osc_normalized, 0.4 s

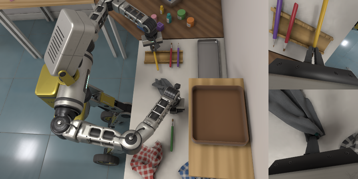R 504 -21 15, 3 1 -100, 100 -1 3, 0. L 374 348 62, 0 0 -100, -98 -22 0, 9. Base. Camera 549 -502 1222, -20 44 -88, 98 10 -17

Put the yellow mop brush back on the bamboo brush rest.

[0.000, 0.000, 0.000, 0.000, 0.000, 0.000, 0.96, 0.036, 0.213, 0.007, 0.004, -0.007, -0.236, 0.87, 0.000, 0.000, 0.000]
